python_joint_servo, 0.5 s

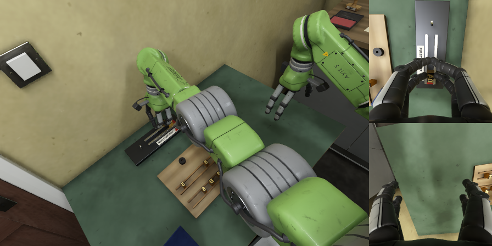R joints -2 -40 95 63 107 162 20, 422 -184 130, 0 0 -100, 0 100 0, 126, tips 18 -74 147, 18 74 147, -18 74 147, -18 -74 147. L joints -6 58 18 11 132 110 -23, 689 186 76, -3 22 -98, 99 11 -1, 0, tips 18 5 145, 18 -6 145, -18 -13 146, -18 14 146. Torso joints 733. Base. Camera 175 308 703, 56 -25 -79, -57 -81 -16
right.servo_j([-0.041, -0.692, 1.650, 1.097, 1.873, 2.832, 0.343])
right.gripper.move(0.126)
right.move_thumb(0.018, -0.074, 0.147)
right.move_index(0.018, 0.074, 0.147)
right.move_middle(-0.018, 0.074, 0.147)
right.move_ring(-0.018, -0.074, 0.147)
left.servo_j([-0.109, 1.009, 0.318, 0.200, 2.303, 1.924, -0.403])
left.gripper.move(0.000)
left.move_thumb(0.018, 0.005, 0.145)
left.move_index(0.018, -0.006, 0.145)
left.move_middle(-0.018, -0.013, 0.146)
left.move_ring(-0.018, 0.014, 0.146)
torso.move(0.733)
base.move(0.000, 0.000, 0.000)

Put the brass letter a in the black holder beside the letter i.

right.servo_j([-0.041, -0.690, 1.650, 1.094, 1.873, 2.832, 0.343])
left.servo_j([-0.108, 1.014, 0.301, 0.207, 2.312, 1.909, -0.400])
left.move_thumb(0.018, -0.006, 0.140)
left.move_index(0.018, 0.011, 0.137)
left.move_middle(-0.018, 0.005, 0.138)
left.move_ring(-0.018, -0.005, 0.138)
